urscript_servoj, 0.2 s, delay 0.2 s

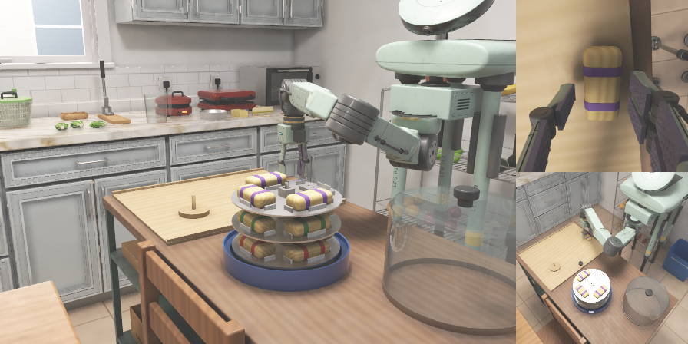R joints -20 108 71 128 64 93 -13, 452 -260 56, 0 0 -100, -99 16 0, 54. Torso joints 588. Base. Camera 1287 826 417, -53 -81 -26, -84 55 0
servoj([-0.3538, 1.8879, 1.2407, 2.2379, 1.1212, 1.6177, -0.2187])
rq_move(141)
set_torso([0.588])
set_base([0.000, 0.000, 0.0000])

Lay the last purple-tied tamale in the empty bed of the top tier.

servoj([-0.3540, 1.8694, 1.2825, 2.2640, 1.1611, 1.5892, -0.2273])
set_base([0.000, 0.000, -0.0001])
